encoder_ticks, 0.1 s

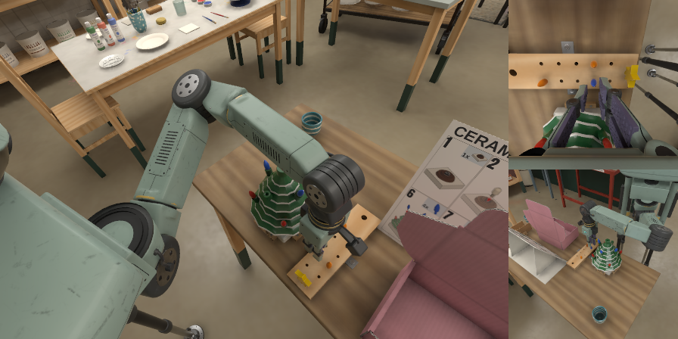R joints -19 109 75 128 66 90 -3, 456 -268 70, 0 1 -100, -95 31 0, 19. Torso joints 563. Base. Camera 217 -320 650, 49 40 -78, 51 -85 -11
1835,3284,2906,3502,2802,3075,2011,19,563,0,0,2048

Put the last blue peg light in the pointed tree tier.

1830,3277,2909,3510,2811,3065,2009,19,563,0,0,2048
